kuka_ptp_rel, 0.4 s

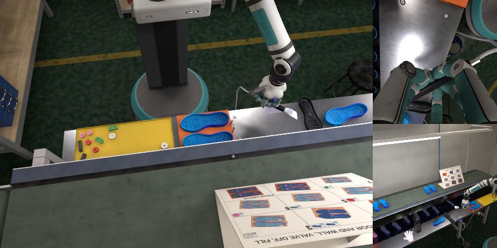R joints -39 53 81 0 47 -102, 545 393 130, -1 -1 -100, -77 63 0, 16, tips 0 -11 140, 11 -10 140, 7 17 142, -7 17 143, -11 -11 141. Torso joints 764. Base. Camera 1037 -17 1035, -43 6 -90, 15 99 0

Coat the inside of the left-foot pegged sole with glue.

PTP_REL {A1 1.40, A2 -9.43, A3 11.93, A4 5.33, A5 -6.09, A6 24.70}
GRIP(0.1)
SET_index({index_x 0.0, index_y 1.0, index_z 0.2})
SET_middle({middle_x 1.1, middle_y -1.1, middle_z 0.0})
SET_ring({ring_x -1.0, ring_y -1.0, ring_z -0.1})
SET_little({little_x -1.0, little_y 1.1, little_z 0.0})
